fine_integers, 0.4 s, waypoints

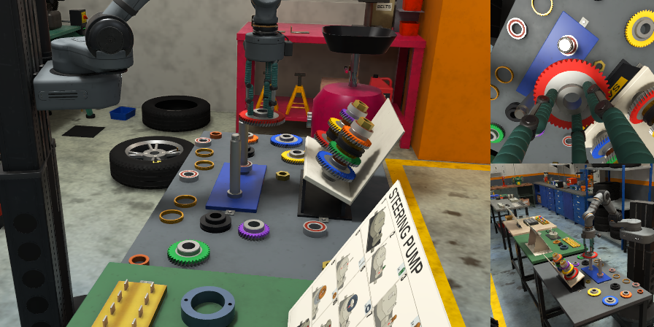R 528 -95 184, 0 0 -100, 50 86 0, 47. Base. Camera 216 -1430 583, 18 91 -38, 98 -19 2
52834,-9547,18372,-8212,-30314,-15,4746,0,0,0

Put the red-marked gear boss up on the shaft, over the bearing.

49721,-3133,20291,-8185,-30300,-22,3791,0,-17,1
